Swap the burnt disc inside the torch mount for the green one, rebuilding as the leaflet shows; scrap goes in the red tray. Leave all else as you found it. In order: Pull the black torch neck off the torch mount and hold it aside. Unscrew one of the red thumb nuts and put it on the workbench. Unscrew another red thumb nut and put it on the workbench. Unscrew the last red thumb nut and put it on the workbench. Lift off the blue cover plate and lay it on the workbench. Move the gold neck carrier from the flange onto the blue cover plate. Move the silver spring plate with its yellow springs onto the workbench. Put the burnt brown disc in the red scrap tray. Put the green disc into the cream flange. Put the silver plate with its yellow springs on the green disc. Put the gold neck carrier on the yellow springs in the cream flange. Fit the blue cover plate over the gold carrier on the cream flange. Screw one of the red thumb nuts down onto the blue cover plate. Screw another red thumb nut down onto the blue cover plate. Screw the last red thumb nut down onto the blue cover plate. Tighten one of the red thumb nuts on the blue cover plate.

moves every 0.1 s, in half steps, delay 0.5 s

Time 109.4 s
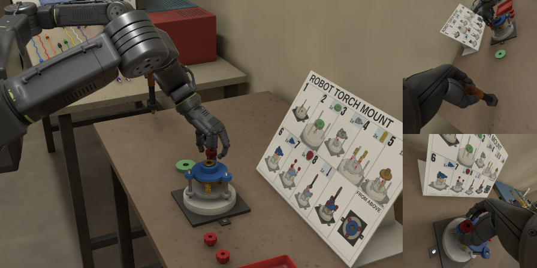C527 R503647514500600500587500451041t512512605i520567606m505566606r492534556l483533550e469564462 L460630600500600500410500543015t513476605i518447606m504450605r490455602l477454592e366590614

hold
Rt500505500i500493500m500495500
R498502499
Rt500505500i500493500m500495500
R498502499t500505500i500492500m500494500
Rt500505500i500492500m500495500
Rt500505500i500492500m500494500
Rt500501500i499497499m501494500
Rt501503499i499495498m500499499
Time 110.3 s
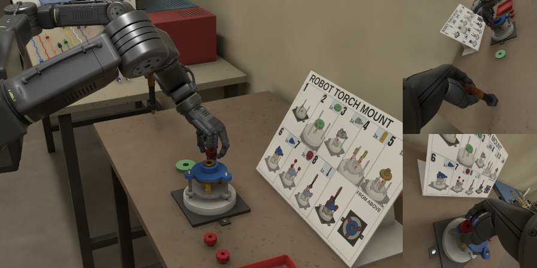C527 R504647514500600500587500451032t512516605i520561606m505561606r492534556l483533550e469564462 L460630600500600500410500543015t513476605i518447606m504450605r490455602l477454592e366590614

Rt501514496i498491497m500495497r500500499l500500499
Rt503525492i498486496m499490495r500500497l500500498
Rt504531488i497483494m499486494
R498498496i497483493l501500498
Ri497482493r500500498l501500498
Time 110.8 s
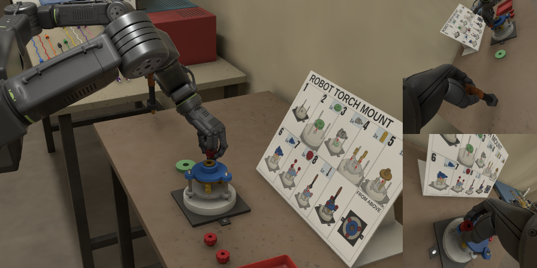C527 R504647514500600500587500451023t512519605i520554606m505555606r492534556l483533550e469564462 L460630600500600500410500543015t513476605i518448606m504450605r490455602l477454592e366590614

Rr500500498
Rm501487494r500500498l500500498
hold
Rt504530488i495484494r499500498l500500498 Lt503485495m500501499
Rt503527490i495486494m499488495r499500498
Rt503522493i495488496m499491497r500500498l500501498
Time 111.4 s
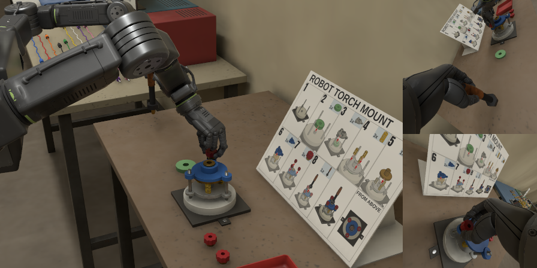C527 R504648514500600500587500451019t512521604i521552606m504554605r492534552l483533547e469564462 L460630600500600500410500543015t513476605i518448606m504450605r490455602l477454592e366590614

Rr500501498
Rm500491496
Rt504525491i497485494m500489495l500501499
R497498498t504529489i497482493m500487494r500501499
R493498500t504530488m500486494
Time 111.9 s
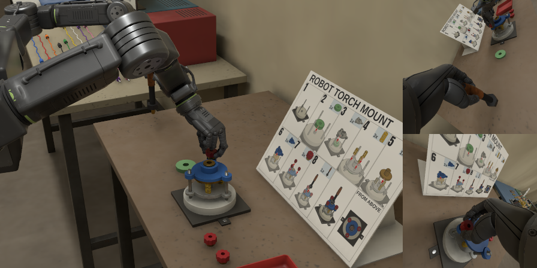C527 R504648514500600500587500451019t512521604i521552606m505554605r492534549l482533545e469564462 L460630600500600500410500543015t513476604i518447606m504450605r490455602l477454592e366590614

R489498502500492500500r500501499l500501500
R486498502500476500500
R484498501502462501500
R486498499502454501500t503527489i496480492m500485493
R487500498502452501500e514500458
R488500499502452501500t500525490i497477491m500484493e523520445
R488500499502452501500e525528442
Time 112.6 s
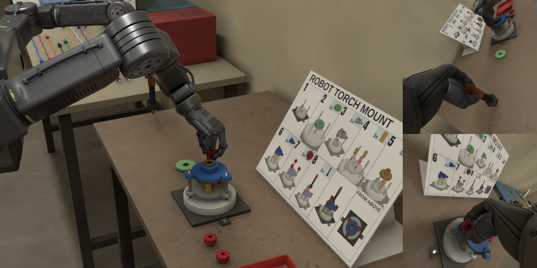C527 R503648515500600499589500454019t512523604i521553606m505555605r492536547l482535543e469564462 L460630600500600500410500543015t513476604i518447606m504450605r490455602l477454592e366590614

R488498499502450501500t495524490i496475490e525534439
R491498498500450500500e520530443
R491498498500450500500
R492498494502450501500t496522491i491479492m500481492
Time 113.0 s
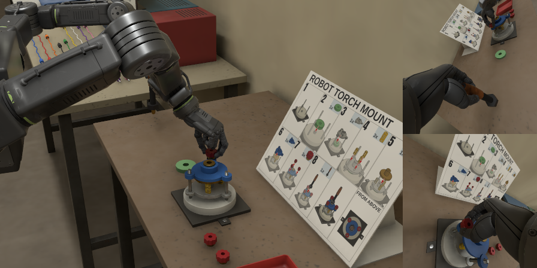C527 R503647514501600500598499478019t517525604i519557607m505556605r492536547l482535543e470562457 L460630600500600500410500543015t514476604i518447606m504450605r490455602l477454592e366590614

R493498492502452501500t500522491i492481492m500479491
R495498489502452501500
R495498486502452501500e500498466 Lt501486496m500501500
R495498489500452503500e499498467
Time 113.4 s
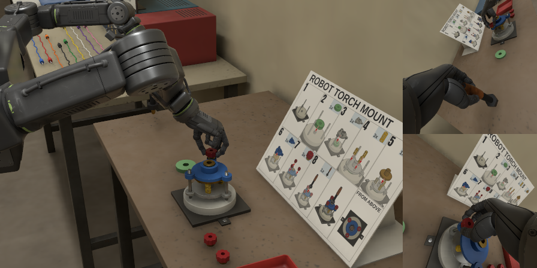C527 R502648514501600499600499508016t514526604i525553606m504558606r492536547l482535543e474567446 L460630600500600500410500543015t514476604i518447606m504450605r490455602l477454592e365589614

R495498489499452502500e500498470
R498498489500454500500e500502473
R500498490500454500500t503521491i492480491m501478490e500504473
R500498490502454501500e503516470
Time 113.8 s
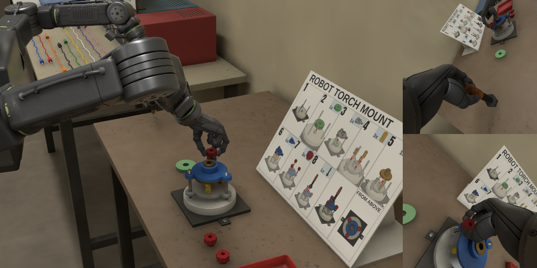C527 R502648514501600500593499536016t511527603i524552606m503559606r492536547l482535543e475568439 L460630600500600500409500543015t513476604i518447606m504450605r490455602l477454592e365590614

R502498491502452501500e503518475
R503498492500452500500e502512484
R504498495500452500500e503518485
R504498495500454500500
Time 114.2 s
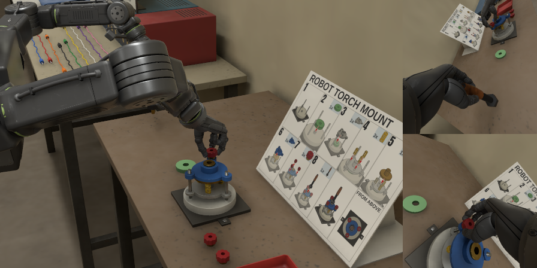C527 R502647514501600500579500562016t511526603i525552606m503559606r492536547l482535543e475567433 L460630600500600500410500543015t513476604i518447606m504449605r490455602l477454592e366589614

R504498495502454501500t502524491i492480491m501481491e507538483
R504498495502462501500
R504498495500476500500
Rt501527488i501481493m499485494
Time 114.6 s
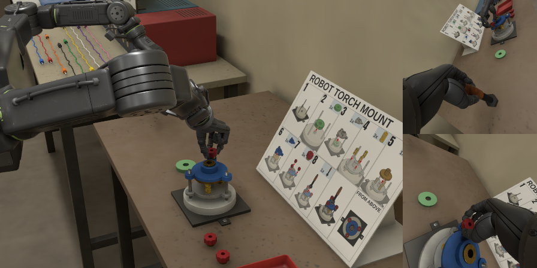C527 R503648514500600500560500580016t513526604i525551606m504558606r492536547l482535543e475569428 L460630600500600500410500543015t513476604i518447606m504449605r490455602l477454592e366589614

R508498489501498498500
R505498489
Rt496526489i497483493
hold
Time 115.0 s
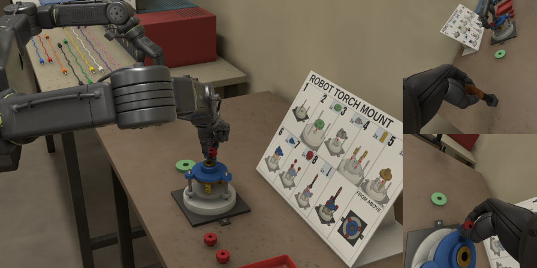C527 R502647515499600500534500594018t516524604i515553606m506556605r492536547l482535543e476574426 L460630600500600500410500543015t513476604i518447606m504449605r490455602l477454592e366589614

Rt497513496i498491497m500492497
R505498494t501500500i501500500m500499500
Rt500499500i501501500m500501500
Rt500499500i500501500m500501500 Lt503485496
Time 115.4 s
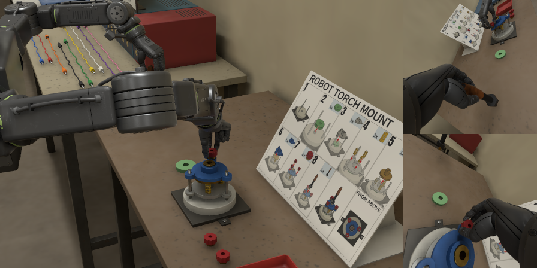C527 R503648514500600500532500595016t519525604i522552606m505556605r492536547l482535543e477576425 L460629600500600500410500543015t513476604i518447606m504449605r490455602l477454592e366589614

Rt499498500i499501500m500502500
Rt499498500i499501500m500502500
Rt496491500i499510499m500508500r500500502l500498502
Rt494489501i499513498m500509500r500499503l500499502
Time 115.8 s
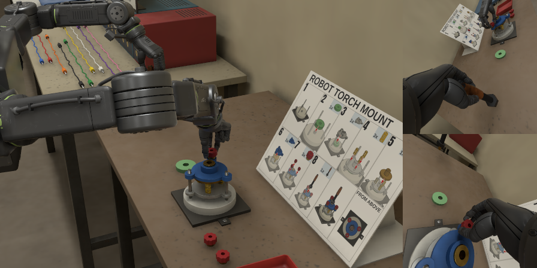C527 R503647514500600500532500595019t520524604i522554606m505557606r492536547l482535543e477576425 L460630600500600500410500543015t513476604i518447606m504449605r490455602l477454592e366589614

R500496497t495492500i498510498m501506499r500498506l500499505
R498494499t496496500i499503499l500500503
R498486499500514500500t496496500i499499500
R500470497500538500500t496497500r500500502l500500501
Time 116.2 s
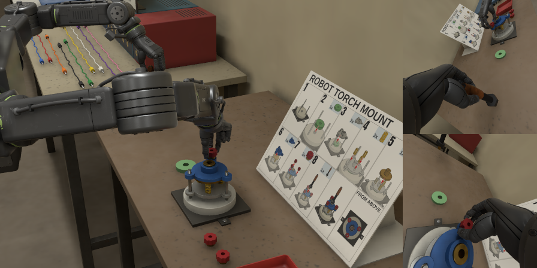C527 R503647514500600500532500595024t520521604i522557607m505560606r492536547l482535543e477576425 L460630600500600500410500543015t513476605i518447606m504450605r490455602l477454592e366589614

R500466497500560500500t497497500r500500502l501499503
R497474498500570500500t499500500r500500502e490454530
R497488500501560498500t501501500l500500501e494472528
R498496499501536498500
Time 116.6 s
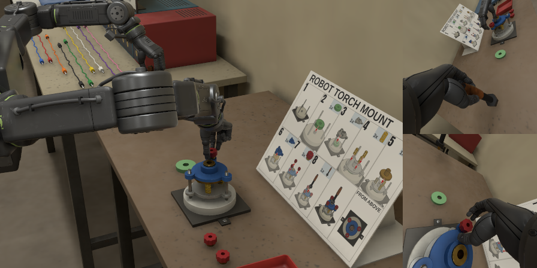C527 R504647514500600500533500594041t515514604i520568605m505567605r492534553l481534547e477576425 L460630600500600500410500543015t513476605i518447606m504450605r490455602l477454592e366589614

hold
hold
R497498498
hold
